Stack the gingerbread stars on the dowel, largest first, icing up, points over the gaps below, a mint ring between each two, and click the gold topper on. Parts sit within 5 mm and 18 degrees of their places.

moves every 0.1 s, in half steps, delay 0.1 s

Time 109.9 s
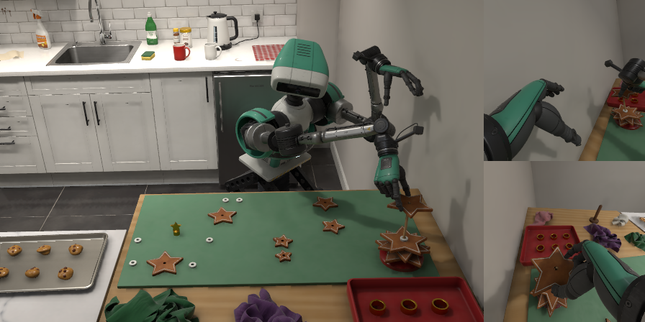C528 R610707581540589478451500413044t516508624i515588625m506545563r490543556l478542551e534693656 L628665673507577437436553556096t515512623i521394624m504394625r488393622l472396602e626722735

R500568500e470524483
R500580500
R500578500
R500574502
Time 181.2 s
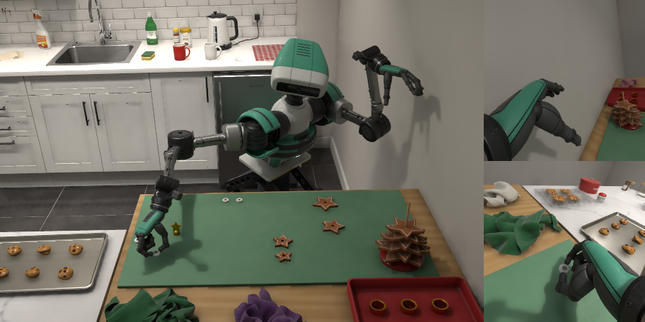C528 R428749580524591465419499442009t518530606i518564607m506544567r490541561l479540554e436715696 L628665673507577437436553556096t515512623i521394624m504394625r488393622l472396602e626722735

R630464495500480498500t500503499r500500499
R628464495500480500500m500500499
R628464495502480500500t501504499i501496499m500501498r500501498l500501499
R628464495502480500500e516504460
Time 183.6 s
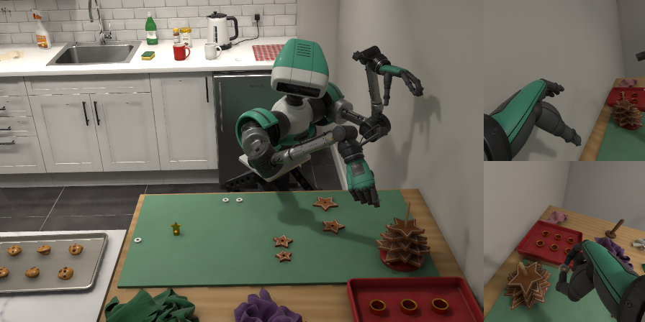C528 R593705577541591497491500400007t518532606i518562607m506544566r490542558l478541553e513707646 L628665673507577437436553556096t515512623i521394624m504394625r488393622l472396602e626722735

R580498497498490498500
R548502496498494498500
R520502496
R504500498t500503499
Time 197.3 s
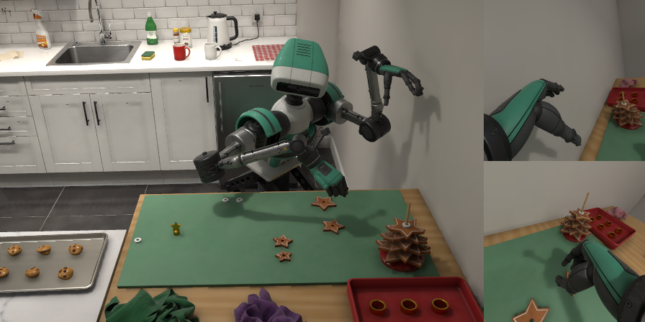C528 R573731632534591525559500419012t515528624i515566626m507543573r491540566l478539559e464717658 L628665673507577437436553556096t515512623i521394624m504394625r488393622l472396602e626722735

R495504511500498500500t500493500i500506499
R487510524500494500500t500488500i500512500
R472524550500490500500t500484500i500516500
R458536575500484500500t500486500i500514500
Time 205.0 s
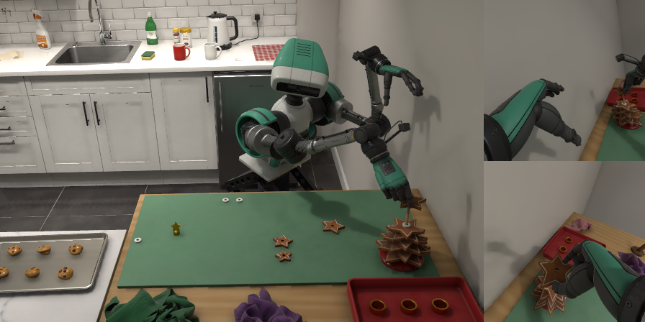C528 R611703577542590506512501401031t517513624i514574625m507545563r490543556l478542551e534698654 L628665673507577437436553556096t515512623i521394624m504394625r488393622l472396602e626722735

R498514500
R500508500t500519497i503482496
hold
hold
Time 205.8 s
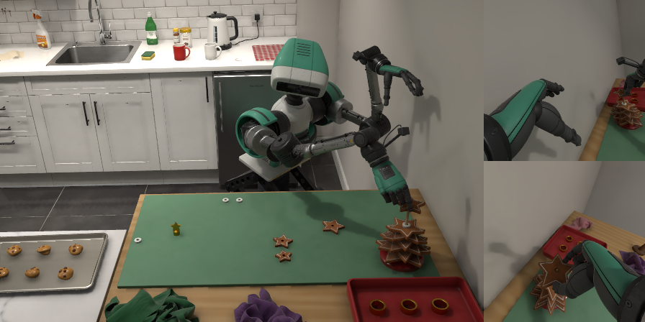C528 R611706577543590506512501401031t516513624i515574625m507545563r490543556l478542551e532700652 L628665673507577437436553556096t515512623i521394624m504394625r488393622l472396602e626722735

R500542500
R500558500
R500560500
R500552502
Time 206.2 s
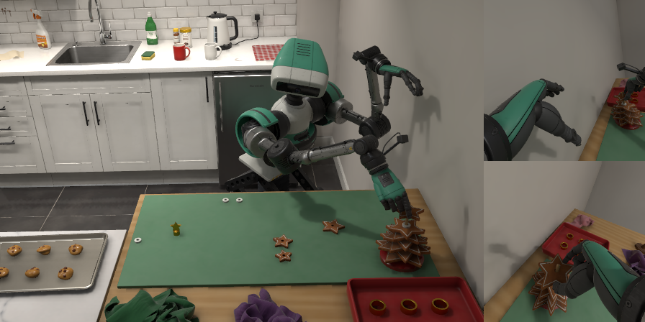C528 R611714577542590506512501401031t516513624i515574625m507545563r490543556l478542551e528706650 L628665673507577437436553556096t515512623i521394624m504394625r488393622l472396602e626722735

R500536502
R500522502
hold
R500502500
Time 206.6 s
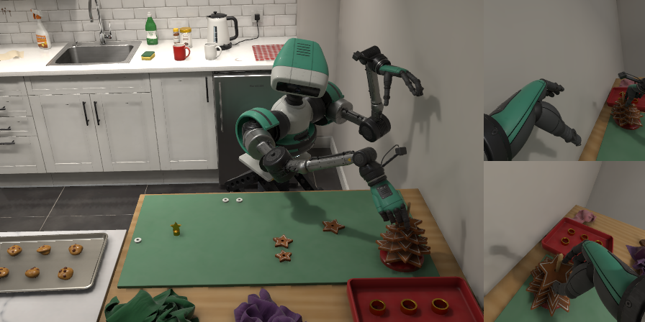C528 R611723577543590506512501401031t516514624i515574625m507545563r490543556l478542551e525712648 L628665673507577437436553556096t515512623i521394624m504394625r488393622l472396602e626722735

R500502500
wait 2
Rt501517498i502484497
Rt500508501i501496501m500500501
Rt500495502i500513502m500499505r500499502l500499501
Rt499481500i500527499m500500506r500498506l501498503
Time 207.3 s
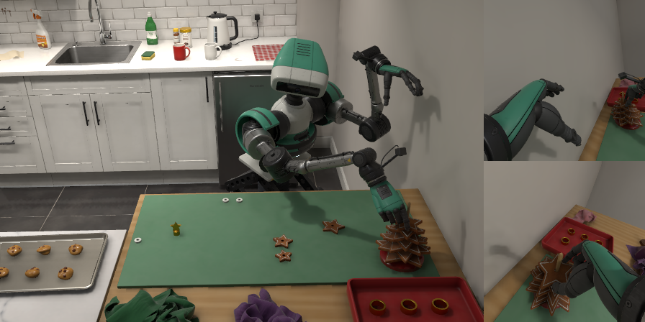C528 R611723577543590506512501401032t516513625i515576626m507545564r490543556l478542551e525712648 L628665673507577437436553556096t515512623i521394624m504394625r488393622l472396602e626722735

Rt499476498i500525498m500500506r500498508l501498504
Ri501516497m500500506l501498507
Rt500491498i500507498m500499505r500500505
Ri500503499r500500502
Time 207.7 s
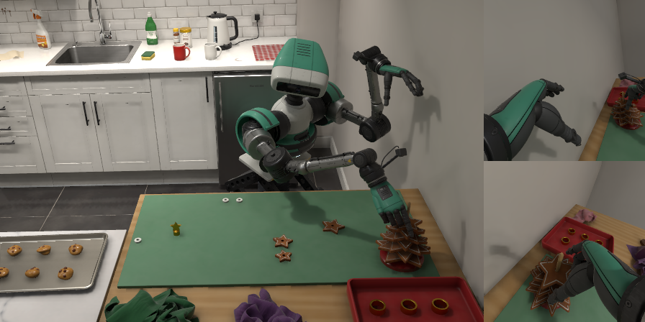C528 R611723577542590506512501401068t515490624i515603625m507544572r490540564l479539557e525712648 L628665673507577437436552556096t515512623i521394624m504394625r488393622l472396602e626722735

Rr500500501
R498490500l500500501
R494476501
R476460499
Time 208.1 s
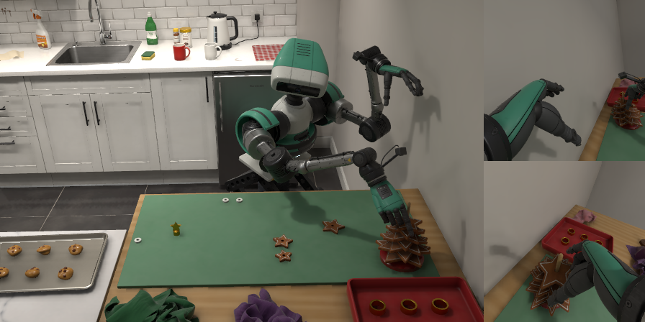C528 R611722577543590506512501401071t515488623i515605624m507543574r490540566l479539559e525712648 L628665673507577437436552556096t515512623i521394624m504394625r488393622l472396602e626722735

R449448496498502500500
R417452497500506500500t500505501i500495501e432492490
R390466505500508500500t500510501i500489501e404502485
R375480514500506500500t500513501i500488501e382518491
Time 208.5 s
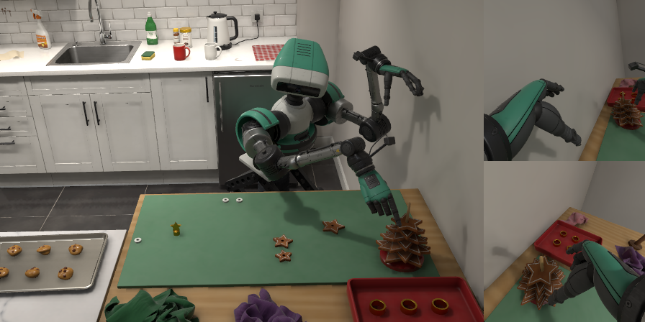C528 R598713576543590504509500400066t515491624i515602625m507543574r490540566l479539559e518709647 L628665673507577437436552556096t515512623i521394624m504394625r488393622l472396602e626722735

R370490523500506500500t500511499i500487495e379520500
R370498527502506500500t500510493i500487487
R372500527502506502500t500512485i501487483
R372500527502506502500t500510484i501490488
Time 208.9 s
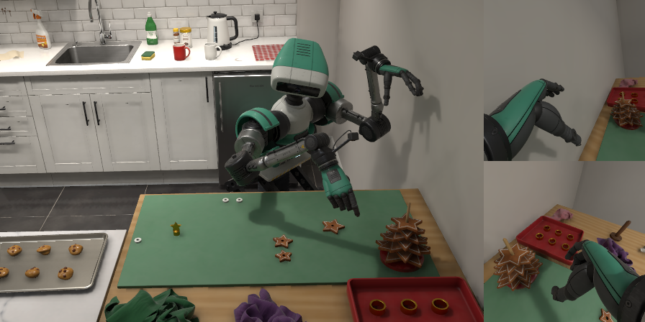C528 R571711581543590501504500400040t515507621i515582616m507543574r490540566l479539559e493713646 L628665673507577437436553556096t515512623i521394624m504394625r488393622l472396602e626722735

R370500527502506502500t501509489i501497495
R370500527502506500500i500497499
R370498527500506500500i500497500
R370498527500506500500i500499500
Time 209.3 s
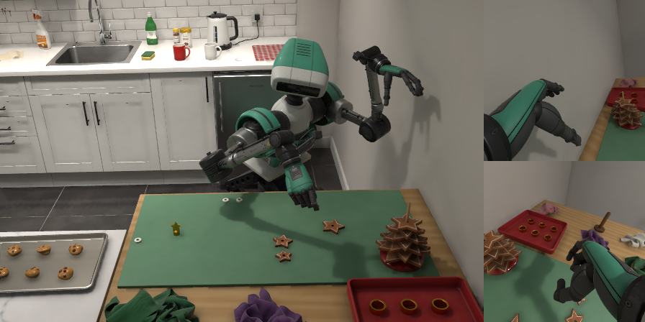C528 R544711586543590500499500400026t516518607i516575608m507543574r490540566l479539559e470715654 L628665673507577437436552556096t515512623i521394624m504394625r488393622l472396602e626722735

R370500527502506502500t500504499i500497499m500500499r500500499l500501499
R372500527502506502500t500501500i500499500m499500500r500499500l500501500e424496573
R372504525500506500500t500503499i501496499m500500499r500500499l500500499e433498578
R372510525500506500500t500500501i500501500m500500501r500500501l501500501
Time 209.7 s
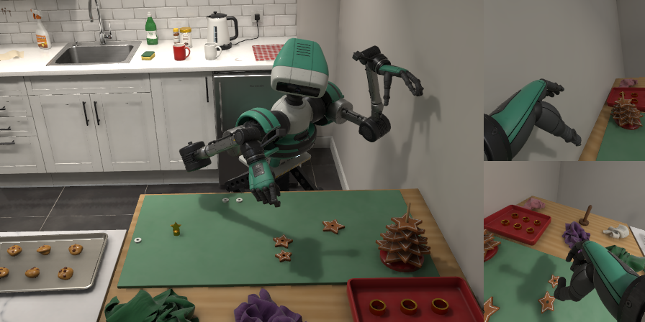C528 R517711591543590497494500400022t516521606i517572607m506543573r490540566l478539559e451713669 L628665673507577437436552556096t515512623i521394624m504394625r488393622l472396602e626722735

R374516527502506502500
R374520527502506502500
R376528526500508500500
R378538526500508500500t500500499e470518574
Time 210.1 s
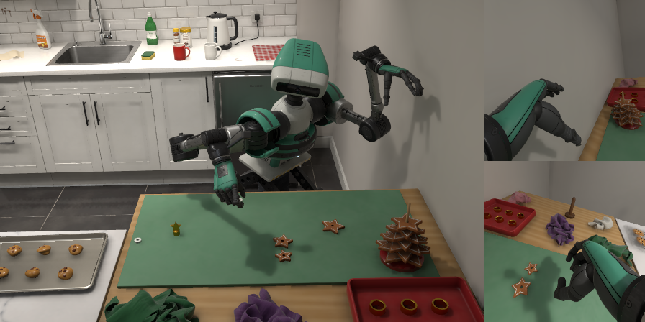C528 R490715596542590496490500401022t516521607i517573607m506543574r490540566l479539560e439713687 L628665673507577437436552556096t515512623i521394624m504394625r488393622l472396602e626722735

R380544524500506500500
R382550524500506502500
R384554523500508502500
R388556523500508502500
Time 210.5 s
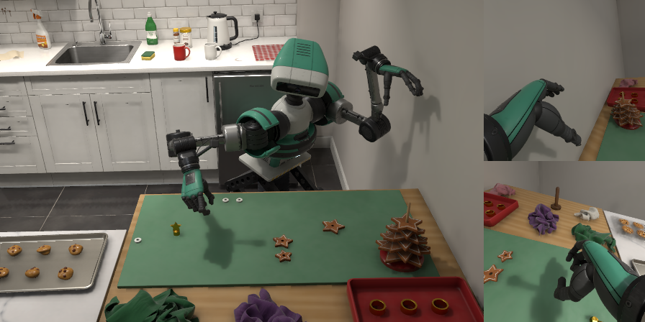C528 R465725601542590493485500401022t516521606i517573607m506543574r490540566l479539560e434718703 L628665673507577437436553556096t515512623i521394624m504394625r488393622l472396602e626722735

R388558525502506500500
R386558525502506500500e498526534
R386558523500508502500e501532526
R386556523500508502500e502528518
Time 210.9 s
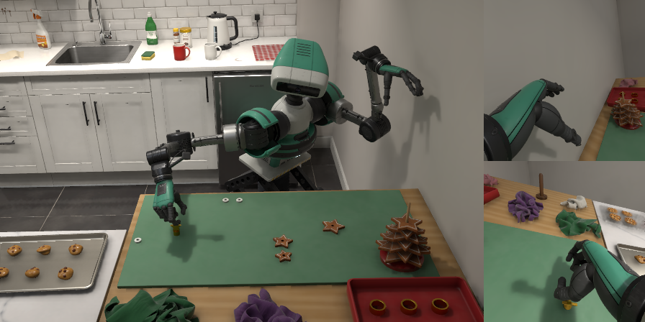C528 R441737606542590492480500402022t516521606i517573607m506543574r490540566l479539560e433722712 L628665673507577437436553556096t515512623i521394624m504394625r488393622l472396602e626722735

R384552525500508502500e501520512
R386546525500506500500
R390544525500506500500
R410536519500506502500
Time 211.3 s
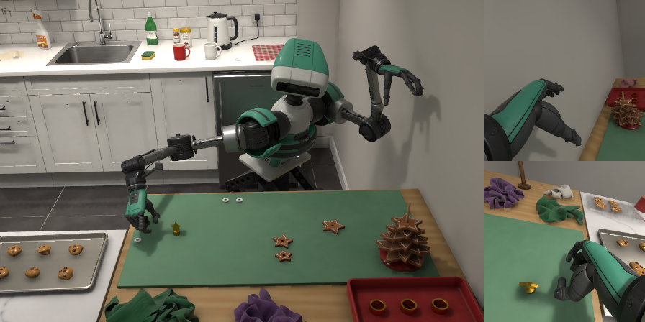C528 R417748611542590489475500403022t516521606i517573607m506543574r490540566l479539560e433727714 L628665673507577437436553556096t515512623i521394624m504394625r488393622l472396602e626722735

R439524511
R468512506500502502500
R488504503
hold
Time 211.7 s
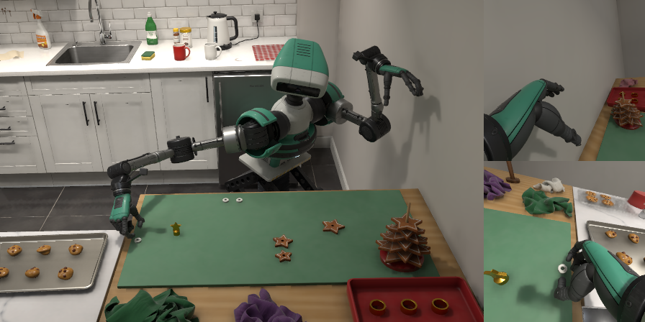C528 R405753613541590488473500404022t516521606i517573607m506543574r490540566l479539560e433728712 L628665673507577437436553556096t515512623i521394624m504394625r488393622l472396602e626722735

R500498500
hold
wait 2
R501506494
R502516486
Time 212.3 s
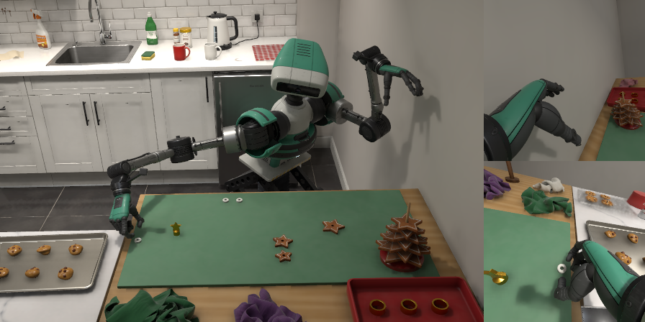C528 R405753613541591488473500404022t516521606i517573607m506543574r490540566l479539560e433728712 L628665673507577437436553556096t515512623i521394624m504394625r488393622l472396602e626722735

R502528482
R502534484
R501530490
R500518496
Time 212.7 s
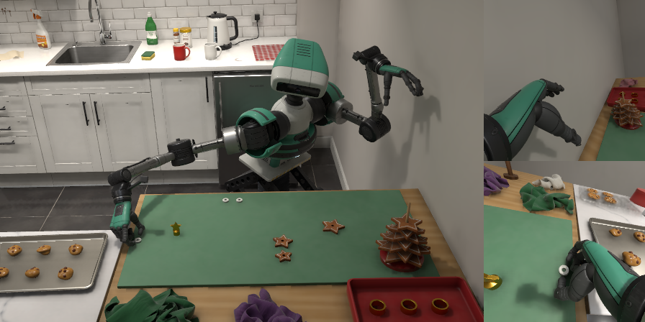C528 R405759609541591488473500404022t516521606i517573607m506543574r490540566l479539560e434730709 L628665673507577437436553556096t515512623i521394624m504394625r488393622l472396602e626722735

R500508500
Rt500500501
Ri500499501
Rt500499501
hold
Rt500499501
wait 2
R500504502t500505501i500495501
R500502502t501511500i501489500
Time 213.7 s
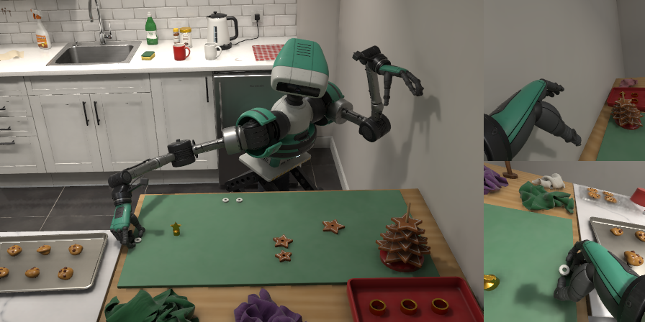C528 R405760609541591488473500404022t517521606i517573607m506543574r490540566l479539560e434730708 L628665673507577437436553556096t515512623i521394624m504394625r488393622l472396602e626722735

Rt500502500i500498500r500500499
R500502500t500504499i501498499m500500497r500500497l500500497
Rt500502499i501499499
R500500500m500500497r500500497
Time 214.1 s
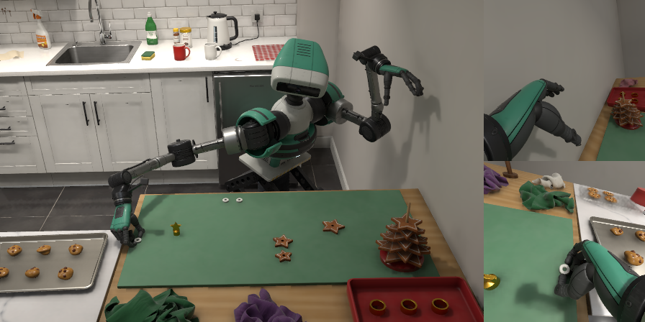C528 R405760609541591488473500404014t518526606i517567607m506543574r490540565l479539559e434730709 L628665673507577437436553556096t515512623i521394624m504394625r488393622l472396602e626722735

Rt500503499i500497499m500500497r500500497l501500498
Ri500497499m500500497r500500497l501501498
Rt500502500i500499500m500500497r500500497l500500498
Ri500499500m500500497r500501498l500501498
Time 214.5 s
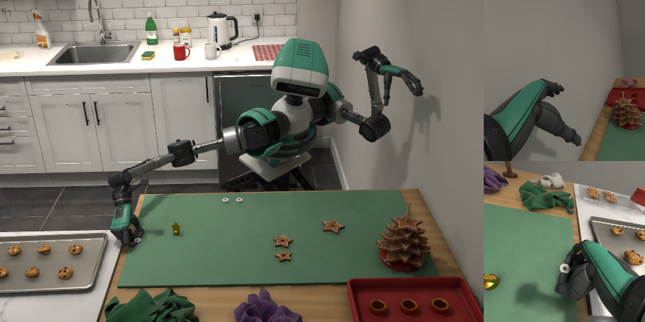C528 R405760609541591488472500404010t518529605i518564607m506543569r490540561l479540555e434730709 L628665673507577437436553556096t515512623i521394624m504394625r488393622l472396602e626722735

Rm500501499
R500498500i500498500
R502484500m500500501r500501500l500500501
R508468499
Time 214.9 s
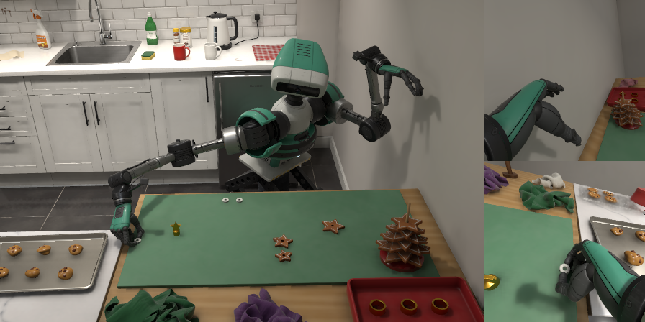C528 R405760609541591488472500404010t518530606i518564607m506544567r490541560l479541554e434730709 L628665673507577437436553556096t515512623i521394624m504394625r488393622l472396602e626722735

R532450494t500502500i500498499r500500501
R559438489500498500500
R585430486500496500500
R599424483500496500500
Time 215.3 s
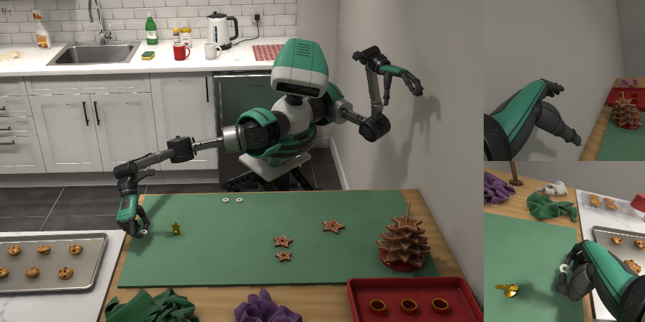C528 R414749607541591489473500404009t518530606i518564607m506544568r490541561l479540555e433727710 L628665673507577437436553556096t515512623i521394624m504394625r488393622l472396602e626722735

R605422482500494498500i500497499
R607422482500494498500t500503499m500500499r500501499l500500499
R605422482
R605422482500496500500t500504498i501497499m500501498r499501498l500500498
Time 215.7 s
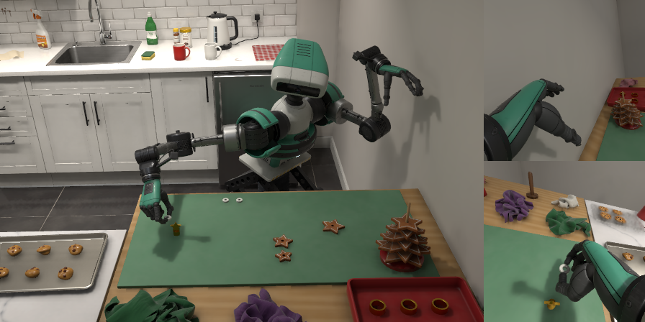C528 R436733604541591490477500403008t518530606i518563607m506544567r490542560l478540554e433722711 L628665673507577437436553556096t515512623i521394624m504394625r488393622l472396602e626722735

R607422482500494498500
R609426481500494498500m500500498r500500498l500501499
R612432479500494498500t500503499i500496499m500500499
R616438478500494500500
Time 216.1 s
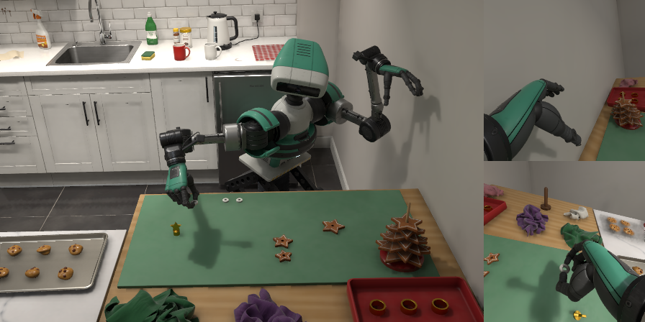C528 R459717600541591492480500402008t517531605i518563607m506544565r490542558l478541553e434715704 L628665673507577437436553556096t515512623i521394624m504394625r488393622l472396602e626722735

R620446478
R622456480500496498500e526490431
R624466480500494498500
R626474479
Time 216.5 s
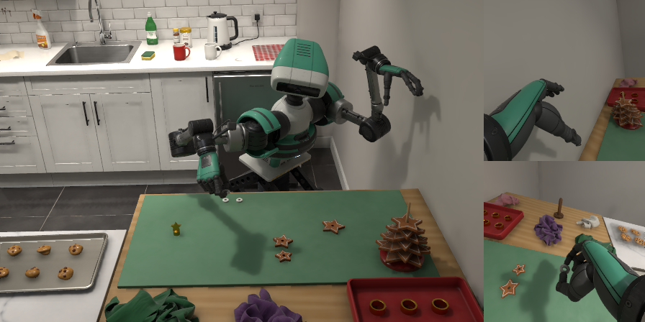C528 R484706596542591493483500401007t517531606i518563607m506544565r490542558l478541553e438711690 L628665673507577437436553556096t515512623i521394624m504394625r488393622l472396602e626722735

R630484477500496500500
R630492477500494498500
R630498477500494498500
R630500479500496500500
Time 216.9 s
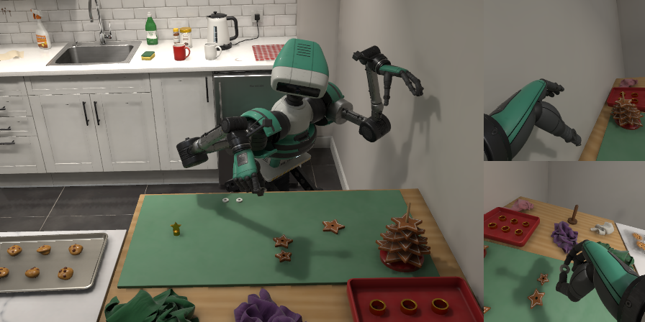C528 R511703592542591495487501401007t517531606i518562607m506544565r490542558l478541553e449711673 L628665673507577437436553556096t515512623i521394624m504394625r488393622l472396602e626722735

R630502479500496500500i500498499
R630500479498496500500t500502500m500500501r500500501l501499501e596516428
R630500479498496498500m500500502r500500502e600510440
R630500479498496498500l501499502e603502450
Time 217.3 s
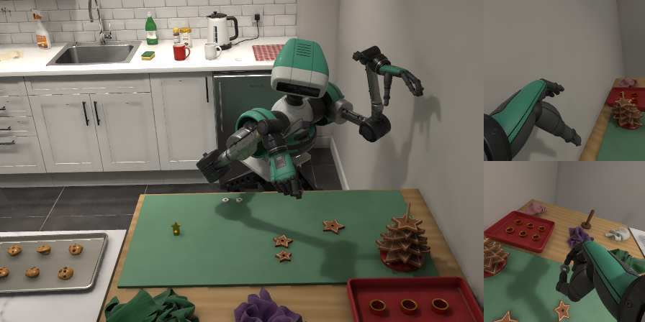C528 R539704587542591496490500401007t517531606i518563607m506544565r490542558l478541553e468716656 L628665673507577437436553556096t515512623i521394624m504394625r488393622l472396602e626722735

R632504479500494500500t500502499m500500502e606500460
R632500479e607490469
R630502479498496500500t500503498i500497499
R630500479498496500500t500504499m500500499r500500499l500500499
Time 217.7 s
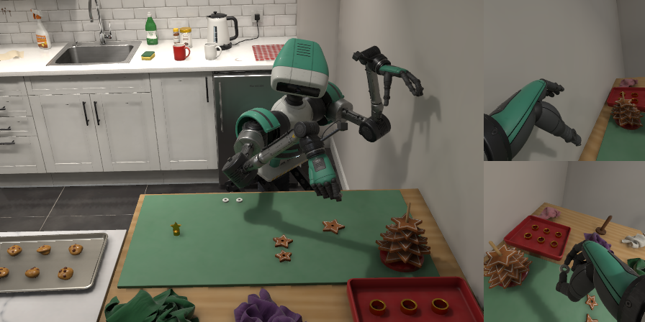C528 R567704583542591498493501400007t517531606i518563607m506544568r490542560l479540555e491715647 L628665673507577437436552556096t515512623i521394624m504394625r488393622l472396602e626722735

R630500479498496498500i501496499m500500498l500501499
R628500479498496498500r500500498l500501498
R618502478498496500500t501504498m500500498
R607502482
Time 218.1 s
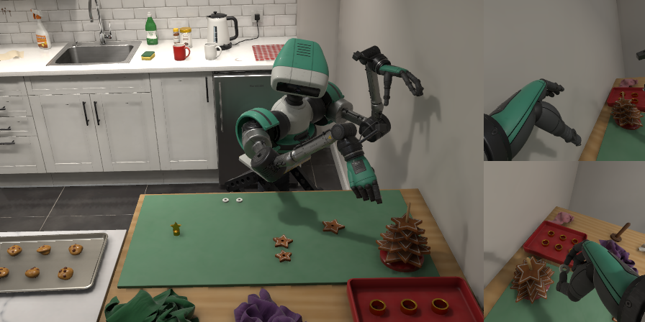C528 R594704579542591499497501400007t517532606i518563608m506544566r490542558l479541553e515710646 L628665673507577437436553556096t515512623i521394624m504394625r488393622l472396602e626722735

R577500487498498498500
R547500491
R517498492
Rt500503499
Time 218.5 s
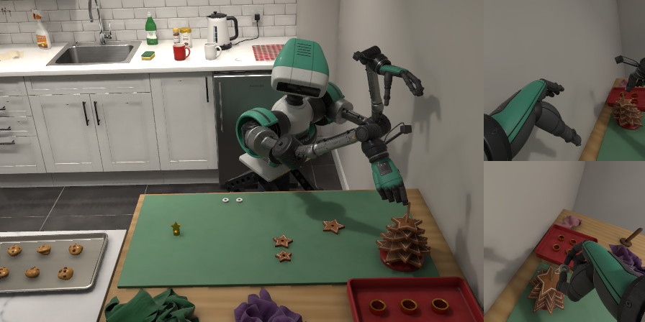C528 R609705577542591500498500400007t518532606i518562608m506544565r490542558l478541552e533703652 L628665673507577437436553556096t515512623i521394624m504394625r488393622l472396602e626722735

R498498498t500502499i500498499m500500501l500500501
Rm500500502r500500501
Rr500500502l500499502
Rm500500502
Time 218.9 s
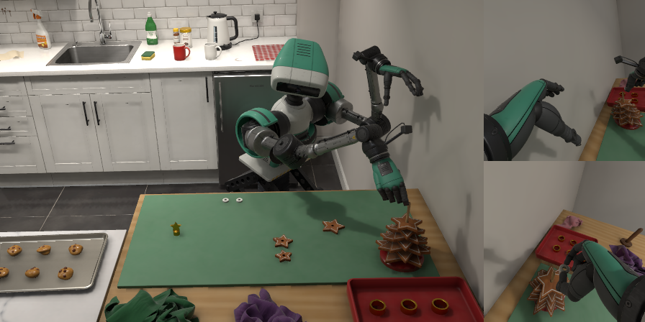C528 R609704576542591499498500400007t518532606i518563608m506544566r490542559l478541554e534702653 L628665673507577437436552556096t515512623i521394624m504394625r488393622l472396602e626722735

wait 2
R511502505
R521502508
R525502509
R523502509
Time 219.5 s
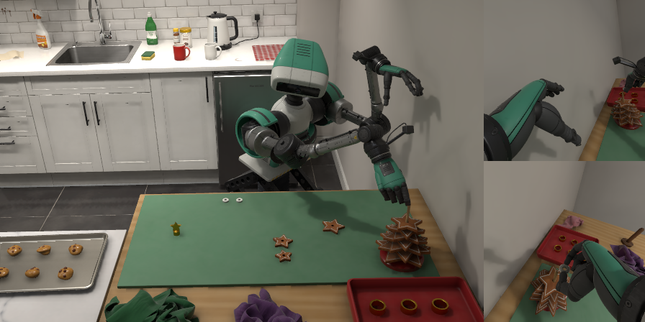C528 R611705577542591499498500400007t518532606i518563608m506544568r490542560l478540554e536702654 L628665673507577437436553556096t515512623i521394624m504394625r488393622l472396602e626722735

R513502507
R504502502
R500508500
R500512500
